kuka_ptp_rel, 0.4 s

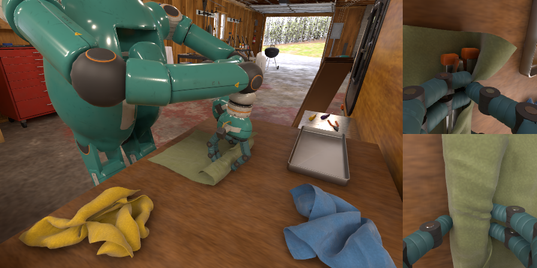R joints 72 26 -63 79 74 -93 -117, 447 -32 823, -14 0 -99, -99 -1 14, 36, tips 0 -27 146, 12 26 147, -12 26 147. L joints 60 40 -70 121 -152 91 89, 442 82 844, 56 0 -83, 83 2 56, 0, tips 0 4 141, 12 -7 144, -12 -6 144. Torso joints 483. Base. Camera 655 -511 1138, -47 78 -41, 85 53 3

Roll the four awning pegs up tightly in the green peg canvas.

R: GRIP(15.8)
R: SET_thumb({thumb_x 0.0, thumb_y 6.8, thumb_z 0.0})
R: SET_index({index_x 0.0, index_y -4.4, index_z -0.5})
R: SET_middle({middle_x 0.0, middle_y -6.7, middle_z -0.2})
